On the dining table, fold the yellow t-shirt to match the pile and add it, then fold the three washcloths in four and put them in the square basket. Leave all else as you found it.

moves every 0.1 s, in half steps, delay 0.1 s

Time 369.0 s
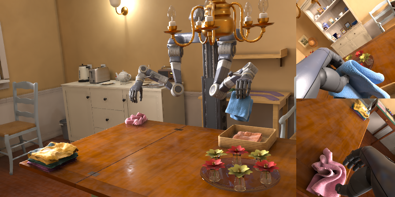C511 R472605793500600500447500415047t515516625i521578625m504578626r487578622l473580610e546594809 L614580643474586457543550575004t512457621i520439626m503437627r487443623l472444609e608588739

hold
L529502551485500510500e518526554
L554504589471500515500e543548602
L519498530490500503500
L461494438521500488500
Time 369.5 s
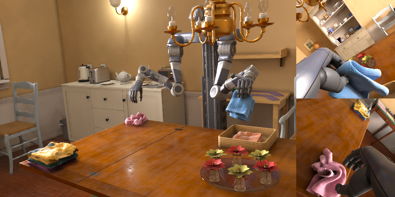C511 R472605793500600500447500415047t515516625i521578625m504578626r487578622l473580610e547594809 L619580652470580448540560569004t512457621i520439626m503436627r487443623l472444609e612594750

L428496387536500480500
L428496385538500478500
L478494464511500493500
L541496564479498510500e512540559
L575500619464498520500
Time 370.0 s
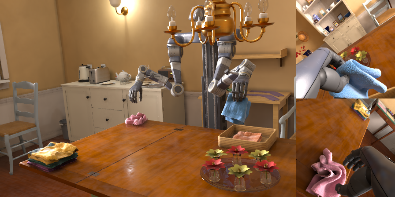C511 R471605792500600500447500415047t515516625i521578625m504578626r487578622l473580610e546594809 L607580633479592467546539580004t512457621i520439626m503437627r487443623l472444609e604581729

L577498623462500522500
L531500549485500510500
L466500447515500492500
L428498389534500480500
L425496381538500476500e451414376
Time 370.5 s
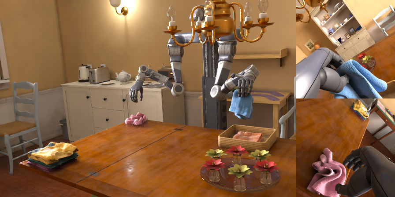C511 R472605794500600500447500415047t515516625i521578625m504578626r487578622l473580610e546594809 L616580648472583452541555572004t512457621i520439626m503437627r487443623l472444609e609591744

L468494447517500488500
L531494549487500507500
L570500611468498519500
L577500625460500524500
L541500568477500512500
